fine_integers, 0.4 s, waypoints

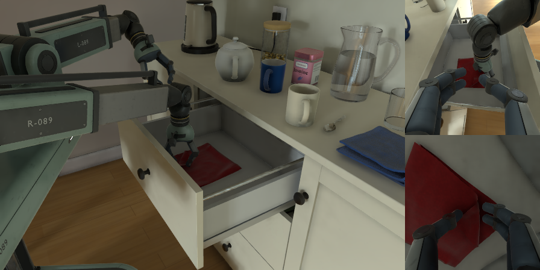R 397 344 615, -2 0 -100, -97 26 2, 34, tips 0 -26 146, 12 25 146, -12 25 146. L 350 458 861, 50 -57 -65, -83 -53 -17, 21, tips 0 20 145, 12 -19 147, -12 -19 147. Camera 436 -549 1225, 3 87 -50, 100 -4 0
39722,34366,61547,19061,-24788,-220,3381,0,-2597,14565,1152,2493,14642,-1151,2494,14629,34977,45822,86147,22668,-13556,11536,2142,0,1965,14543,1151,-1887,14695,-1152,-1887,14695

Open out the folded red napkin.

39686,34345,60902,18908,-24905,-242,3368,0,-2352,14563,1151,2262,14647,-1151,2312,14634,35037,45865,86166,22704,-13486,11548,2105,0,2057,14555,1152,-1854,14707,-1151,-1854,14707
